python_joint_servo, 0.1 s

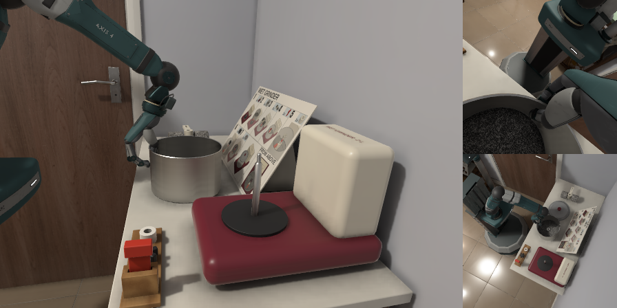R joints -19 20 106 75 -165, 450 111 861, 29 -6 -95, -95 -11 -29, 0, tips 16 40 123, 19 52 118, 5 54 116. Torso joints 477. Base. Camera 556 -629 1149, 15 93 -33, 99 -14 4
arm.servo_j([-0.334, 0.347, 1.845, 1.314, -2.883])
arm.gripper.move(0.000)
arm.move_thumb(0.016, 0.040, 0.123)
arm.move_index(0.019, 0.052, 0.118)
arm.move_middle(0.005, 0.054, 0.116)
torso.move(0.477)
base.move(0.000, 0.000, 0.000)

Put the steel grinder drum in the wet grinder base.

arm.servo_j([-0.333, 0.294, 1.873, 1.276, -2.885])
arm.move_thumb(0.018, 0.065, 0.112)
arm.move_index(0.020, 0.040, 0.112)
arm.move_middle(0.005, 0.046, 0.111)
